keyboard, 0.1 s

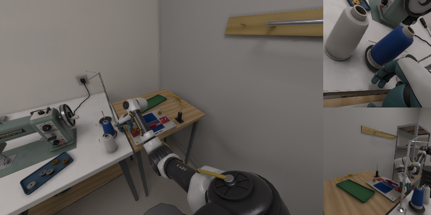R -231 536 500, 0 100 0, -100 0 -1, 36, tips 12 24 124, 24 74 126, 6 74 125, -10 40 66, -21 39 60. Base. Head -38 35. Camera 566, 0 58 82, 100 0 0

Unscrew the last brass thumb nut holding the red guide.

> d9 r1 s3
